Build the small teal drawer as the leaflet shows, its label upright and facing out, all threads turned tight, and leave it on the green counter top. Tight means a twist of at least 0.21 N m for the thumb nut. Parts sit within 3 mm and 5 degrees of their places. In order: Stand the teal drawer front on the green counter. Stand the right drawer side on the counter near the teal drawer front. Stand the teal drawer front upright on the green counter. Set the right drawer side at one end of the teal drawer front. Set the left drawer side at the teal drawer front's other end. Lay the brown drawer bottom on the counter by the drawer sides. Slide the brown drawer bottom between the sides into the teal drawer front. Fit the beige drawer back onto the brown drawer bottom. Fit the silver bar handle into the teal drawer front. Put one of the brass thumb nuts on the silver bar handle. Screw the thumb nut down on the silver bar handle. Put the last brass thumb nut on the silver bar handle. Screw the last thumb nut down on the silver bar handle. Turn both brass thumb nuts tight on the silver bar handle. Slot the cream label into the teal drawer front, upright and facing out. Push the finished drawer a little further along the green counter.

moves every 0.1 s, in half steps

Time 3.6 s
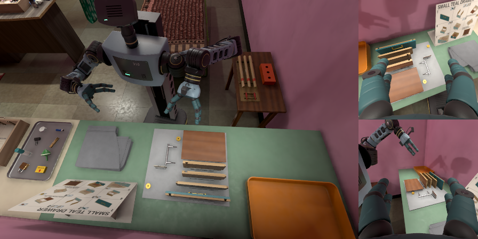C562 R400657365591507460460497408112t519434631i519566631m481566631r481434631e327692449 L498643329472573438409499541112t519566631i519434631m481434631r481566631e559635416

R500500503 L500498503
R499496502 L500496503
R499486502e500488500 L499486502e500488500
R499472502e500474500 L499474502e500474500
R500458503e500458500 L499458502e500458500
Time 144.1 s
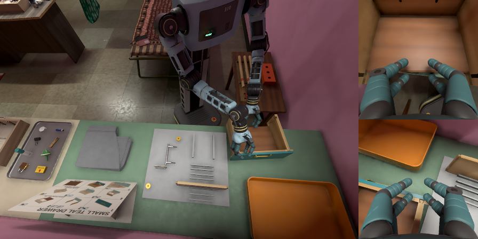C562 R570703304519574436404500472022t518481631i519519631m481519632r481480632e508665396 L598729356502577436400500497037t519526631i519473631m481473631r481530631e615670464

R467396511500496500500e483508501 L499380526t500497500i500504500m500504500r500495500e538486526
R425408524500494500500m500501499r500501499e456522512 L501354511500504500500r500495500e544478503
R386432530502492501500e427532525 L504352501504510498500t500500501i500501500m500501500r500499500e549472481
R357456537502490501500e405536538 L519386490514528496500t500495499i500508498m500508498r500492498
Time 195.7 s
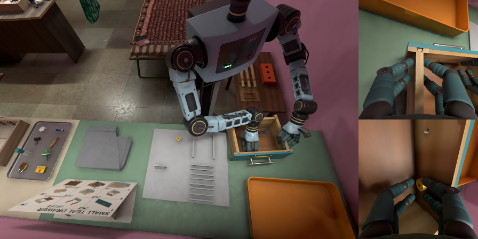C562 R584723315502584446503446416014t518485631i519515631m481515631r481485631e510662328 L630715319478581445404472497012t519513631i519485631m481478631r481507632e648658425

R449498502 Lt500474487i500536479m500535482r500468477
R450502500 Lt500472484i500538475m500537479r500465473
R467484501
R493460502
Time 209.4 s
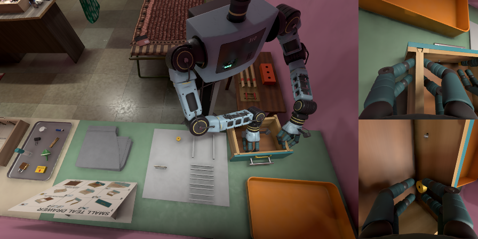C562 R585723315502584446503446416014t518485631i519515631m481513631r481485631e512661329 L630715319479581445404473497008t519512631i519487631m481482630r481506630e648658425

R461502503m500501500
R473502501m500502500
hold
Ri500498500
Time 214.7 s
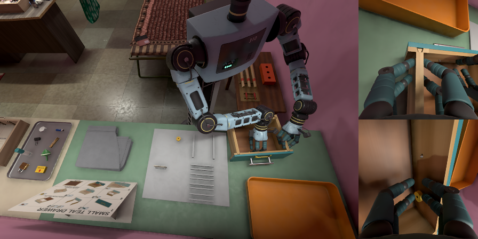C562 R594720315501584446502446416013t518485631i519515631m481514631r481485631e520660330 L630715319479580444404473497008t519512631i519487631m481482630r481506630e648659425

R472524502
R472510502
R479504500
Rm500500501
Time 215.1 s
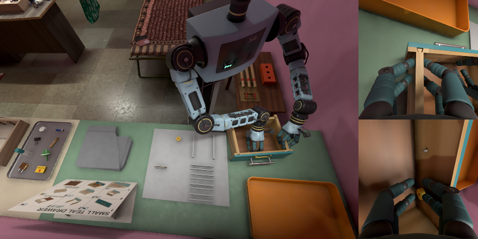C562 R592722316502584446503446416013t518485631i519515631m481516631r481485631e517661330 L630715319479580444404473497008t519512631i519487631m481482630r481506630e648659425

Rm500499501
hold
hold
R486500498
R476498498m500498500
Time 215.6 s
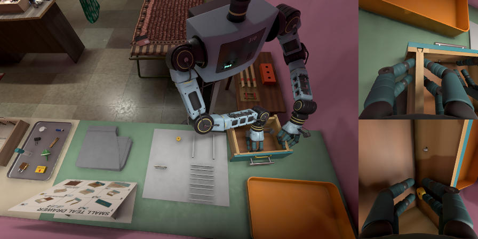C562 R591722316502584446503446416013t518485631i519515631m481516631r481485631e516661330 L630715319479580444404473497008t519512631i519488631m481482630r481506630e648659425

R464502499
R460506501
R456506502m500498500
R456502502m500499500
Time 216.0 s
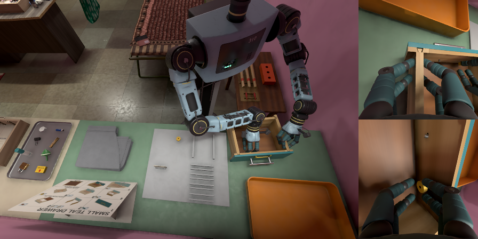C562 R585723315502584446503446416013t518485631i519515631m481515631r481485631e511662329 L630715319479581445404473497008t519512631i519488631m481482630r481506630e648659425

R466500503m500501500
R474504499m500501500
hold
Ri500496500
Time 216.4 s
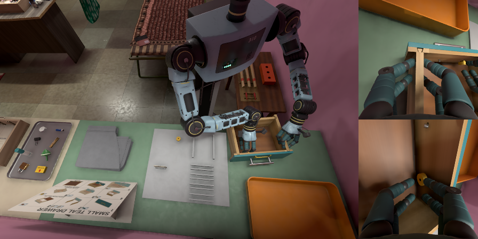C562 R582722316503584446502446416016t518485631i519518631m481515631r481485631e507662328 L630715319479580444404473497008t519512631i519488631m481482630r481506630e648659425

hold
hold
R486502498i500495500
R474500499i500494500e485494490
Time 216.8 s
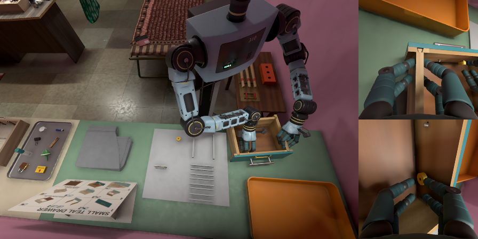C562 R581722316503584446502446416016t518485631i519517632m481515631r481485631e507662328 L630715319479580444404473497008t519512631i519488631m481482630r481506630e648659425

R466504500
R466504500i500494499
R479484500
R500460500i500498499
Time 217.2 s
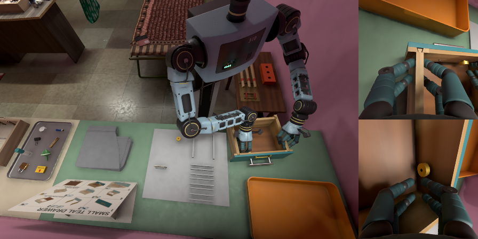C562 R577721315502584446502446416011t518485631i519512631m481515631r481485631e503661326 L630715319479581445404473497008t519512631i519488631m481482630r481506630e648658425

R534456500i500502500
R567468498i500503500
R591490501
R597506500e596490523
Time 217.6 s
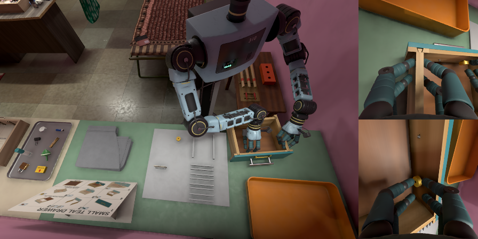C562 R585716315502584446502446416013t518485631i519514631m481515631r481485631e511660327 L630715319479581445404473497008t519512631i519488631m481482630r481506630e648658425

R572526501
R538540501
R499536502
R473524504
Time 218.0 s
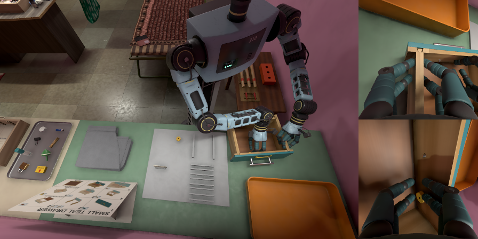C562 R594722315502584446503446416013t518485631i519515631m481515631r481485631e520660331 L630715319479580444404473497008t519512631i519488631m481482630r481506630e648658425

R470508501
hold
R486508498m500497499
Rm500496499
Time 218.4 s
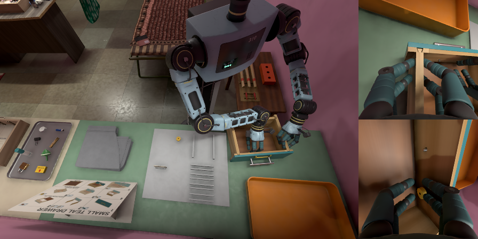C562 R591722316502584446503446416013t518485631i519515631m481518631r481485631e517660330 L630715319479580444404473497008t519512631i519487631m481482630r481506630e648658425

hold
Rm500495500
R488504498m500494500
R478500498m500493500
R469502497
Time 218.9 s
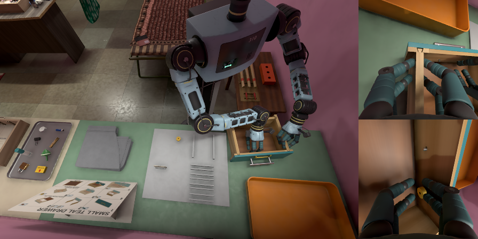C562 R591722316502584446503446416013t518485631i519515631m481518632r481485631e516661330 L630715319479580444404473497008t519512631i519488631m481482630r481506630e648658425

R462506499m500492499
R457508501m500493498
R455504504
R461502503m500501499
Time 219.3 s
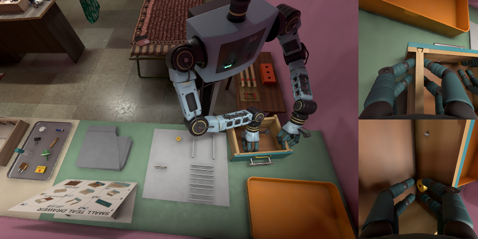C562 R585723315503584446503446416014t518485631i519516631m481511631r481485631e510661329 L630715319479580444404473497008t519512631i519488631m481482630r481506630e648658425

R470502501m500504500 Li500535478m500536477r500464469
R480506499m500504501
Ri500496500
Ri500495500
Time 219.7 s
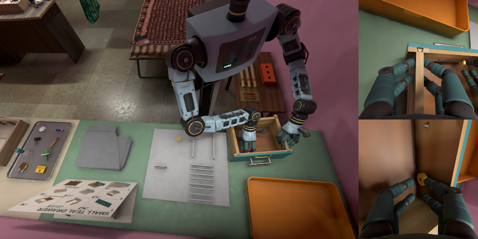C562 R582722316503584446502446416017t518485631i519519631m481514631r481485631e507662328 L630715319479580444404473497008t519512631i519488631m481482630r481506630e648658425

Ri500494499
hold
Ri500493499
Ri500493499
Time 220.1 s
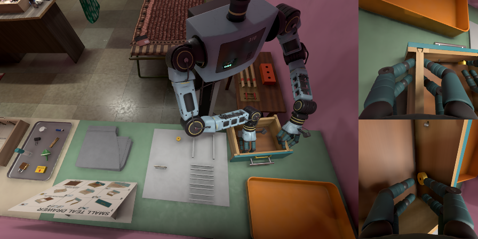C562 R582722316503584446502446416017t518485631i519518631m481515631r481485631e507662328 L630715319479580444404473497008t519512631i519488631m481482630r481506630e648658425

R493506499i500492499e502496494
R484502500
R474500499i500491498
R469504500
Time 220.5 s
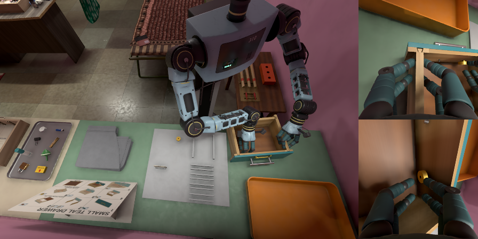C562 R580722315503584446502446416016t518485631i519517632m481515631r481485631e506661327 L630715319479580444404473497008t519512631i519488631m481482630r481506630e648658425

R469500500i500491498
R482480500
R506458500i500499500
R541458501i500504501
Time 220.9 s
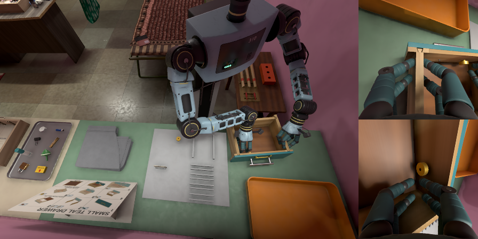C562 R577720315502584446502446416008t518485631i519509630m481515631r481485631e503661326 L630715319479580444404473497008t519512631i519487631m481482630r481506630e648658425

R572472501i500506501
R594492500e594490516
R594510500
R565530500
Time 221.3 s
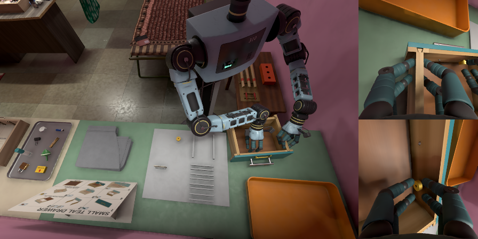C562 R591717315501584446502446416013t518485631i519515631m481515631r481485631e516660328 L630715319479580444404473497008t519512631i519487631m481482630r481506630e648658425

R528542500
R490534502
R472520502
R472508502
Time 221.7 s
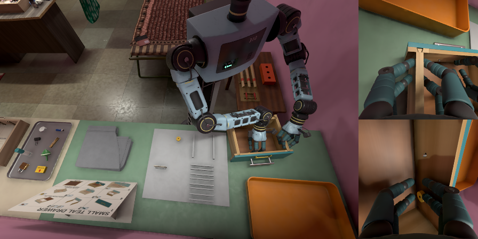C562 R594722315502584446503446416014t518485631i519515631m481517631r481485631e519660331 L630715319479580444404473497008t519512631i519488631m481482630r481506630e648658425

R477508499
hold
Rm500496499
Rm500495499
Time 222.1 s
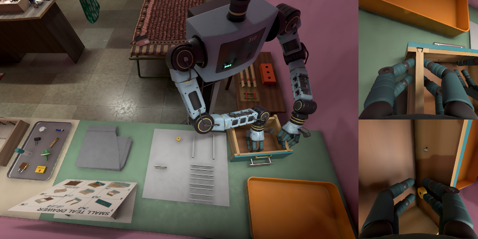C562 R591722316502584446503446416014t518485631i519515631m481518631r481485631e517660330 L630715319479580444404473497008t519512631i519487631m481482630r481506630e648658425

hold
R487504497m500494500
R477500499
R466502497m500493499
